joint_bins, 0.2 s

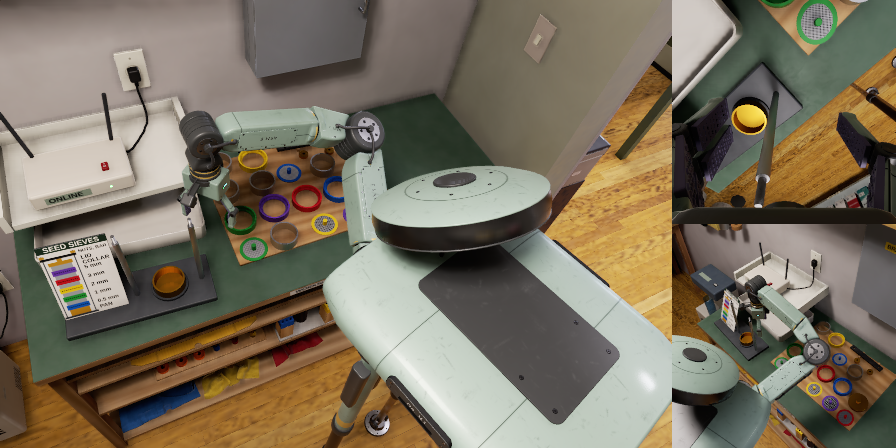R joints 38 112 -67 108 -61 102 -41, 607 164 1039, -1 3 -100, -87 -49 -1, 96. Torso joints 618. Base. Camera -50 462 1975, 40 -44 -80, -64 -76 11

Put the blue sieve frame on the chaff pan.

152 119 132 139 123 132 116 204 128 128 128 128
